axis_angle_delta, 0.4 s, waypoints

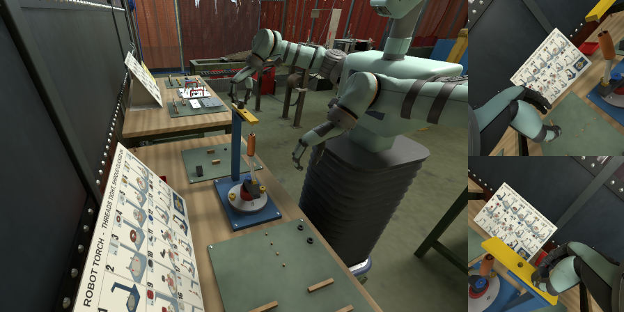R 523 -98 378, 2 15 -99, 100 0 2, 16, tips 13 24 104, 20 52 105, 5 54 105. L 458 208 313, 0 0 -100, -100 -1 0, 32, tips 13 -17 104, 20 -62 105, 5 -62 105. Base. Camera 781 569 624, -28 -79 -55, -95 32 1

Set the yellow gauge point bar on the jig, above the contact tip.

right position: 0.0 0.0 -0.7; gripper: 0.1; thumb: 0.3 2.3 -0.9; index: -0.2 -1.3 -0.5; middle: 0.0 -1.0 -0.4
left position: 0.0 0.0 0.0; gripper: 3.2; thumb: 0.0 0.0 0.0; index: 0.0 0.0 0.0; middle: 0.0 0.0 0.0
base: 0.0 0.0 0.0
